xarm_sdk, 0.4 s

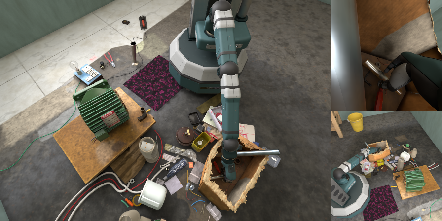R 822 28 35, 5 -12 -99, 98 19 3, 17, tips 15 24 124, 16 70 125, 7 43 74. Camera 931 -280 1015, -47 -2 -88, 0 100 -3
arm.set_servo_cartesian([822.3, 28.2, 34.6, 178.3, 7.5, 100.7])
arm.set_gripper_position(154)
arm.move_thumb(15.3, 24.2, 124.4)
arm.move_index(15.6, 70.0, 125.4)
arm.move_middle(6.5, 43.2, 74.2)

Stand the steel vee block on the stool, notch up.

arm.set_servo_cartesian([828.2, 28.7, 112.6, 173.7, 8.1, 100.1])
arm.set_gripper_position(153)
arm.move_thumb(15.3, 24.3, 124.4)
arm.move_index(15.6, 69.6, 125.3)
arm.move_middle(6.5, 43.3, 74.4)
